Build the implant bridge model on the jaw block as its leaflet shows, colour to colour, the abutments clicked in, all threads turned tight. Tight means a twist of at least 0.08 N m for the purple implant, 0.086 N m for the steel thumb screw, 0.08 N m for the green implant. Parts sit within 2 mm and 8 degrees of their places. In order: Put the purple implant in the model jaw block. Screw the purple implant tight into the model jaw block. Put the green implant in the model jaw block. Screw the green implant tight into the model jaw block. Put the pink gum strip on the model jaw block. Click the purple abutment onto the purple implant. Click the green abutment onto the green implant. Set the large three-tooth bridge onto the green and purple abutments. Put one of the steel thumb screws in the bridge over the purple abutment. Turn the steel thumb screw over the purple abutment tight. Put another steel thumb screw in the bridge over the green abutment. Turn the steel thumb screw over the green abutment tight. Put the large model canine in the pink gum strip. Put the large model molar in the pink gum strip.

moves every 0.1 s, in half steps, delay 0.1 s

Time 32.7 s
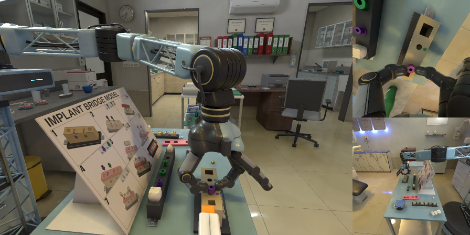C517 R521575346500600500599500513016t500478658i530625657m500517660r470624657e445486431

R499502498500576500500t500505497i500493506m500493495r500493506e498506501
R499500498502576499500t500506497i500492506m500492495r500493506
R499502498502576499500t500506498i500492506m500492497r500492506e500502497
R499500498500574500500i500492506r500492506
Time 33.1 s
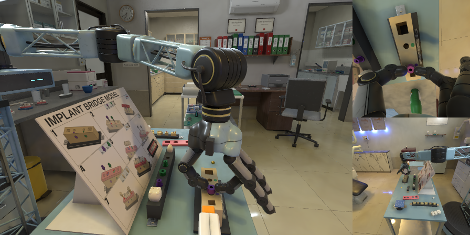C517 R521575346500600500591500458013t500480656i530619662m500516658r470619662e445487431

R497500500500574500500i500492505r500492506e500504503
R497502500500576500500i500492505m500492497r500492505
R497502500500576500500t500505498i500492505r500492505e498506504
R497502500500576500500i500492505m500491496r500492505
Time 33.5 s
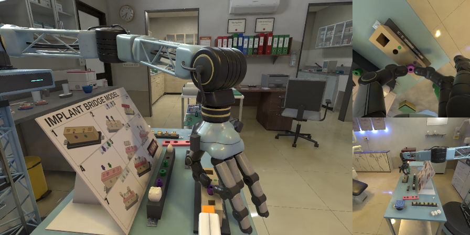C517 R521575345500600500554500416012t500480657i530608669m500516659r470609669e445487431

R497502500500574500500i500492504r500492505
R497502500500574500500i500491504r500494503e498506504
R497502500499576498500
R498502501500576500500
